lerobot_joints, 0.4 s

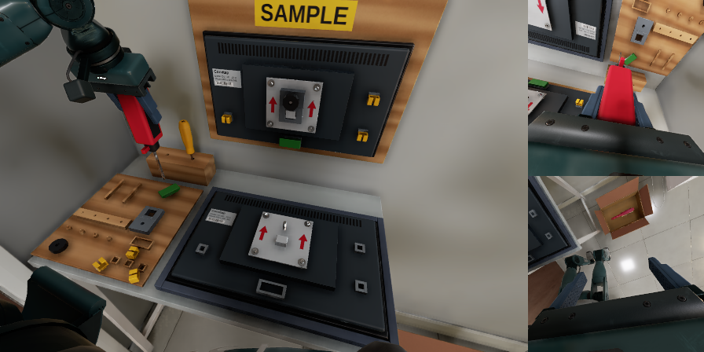R joints 107 78 -74 126 -67 114 -127, 305 -325 317, 0 0 -100, 0 -100 0, 110. L joints 99 85 -75 112 88 -96 37, 418 432 297, 33 6 -94, -19 98 -1, 42. Torso joints 394. Base. Head 24 41. Camera 106 35 530, 69 31 -66, 41 -91 0
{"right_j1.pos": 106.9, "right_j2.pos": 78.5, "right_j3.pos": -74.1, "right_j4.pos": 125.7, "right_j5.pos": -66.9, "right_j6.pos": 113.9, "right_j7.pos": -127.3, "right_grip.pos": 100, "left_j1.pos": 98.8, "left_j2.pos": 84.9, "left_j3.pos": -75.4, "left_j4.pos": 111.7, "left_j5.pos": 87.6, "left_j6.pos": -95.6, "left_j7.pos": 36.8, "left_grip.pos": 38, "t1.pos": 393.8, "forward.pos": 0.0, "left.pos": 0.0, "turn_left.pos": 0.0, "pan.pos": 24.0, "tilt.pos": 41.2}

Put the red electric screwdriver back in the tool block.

{"right_j1.pos": 106.9, "right_j2.pos": 78.5, "right_j3.pos": -74.2, "right_j4.pos": 125.7, "right_j5.pos": -66.9, "right_j6.pos": 113.9, "right_j7.pos": -127.4, "right_grip.pos": 100, "left_j1.pos": 100.3, "left_j2.pos": 74.4, "left_j3.pos": -82.8, "left_j4.pos": 80.9, "left_j5.pos": 84.7, "left_j6.pos": -88.1, "left_j7.pos": 16.1, "left_grip.pos": 29, "t1.pos": 393.8, "forward.pos": 0.0, "left.pos": 0.0, "turn_left.pos": 0.0, "pan.pos": 24.0, "tilt.pos": 41.2}
